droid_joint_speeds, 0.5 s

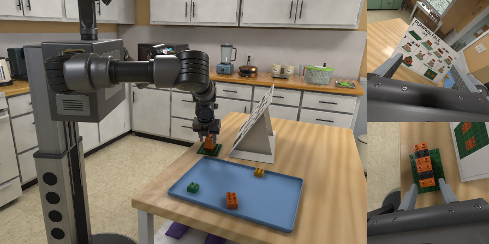R joints 96 7 -117 96 -32 -3 -79, 520 76 70, 12 51 -85, 98 -22 0, 49. L joints 6 62 32 143 -67 -21 -48, 485 394 318, 92 -28 -28, -15 -90 40, 110. Torso joints 770. Camera 477 -1080 537, -6 95 -32, 100 7 2

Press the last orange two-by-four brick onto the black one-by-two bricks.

[0.17, 0.12, 0.08, 0.13, -0.09, 0.12, 0.05, 0.56, 0.01, 0.01, -0.01, 0.01, 0.00, -0.01, 0.01, 0.00, 0.000]
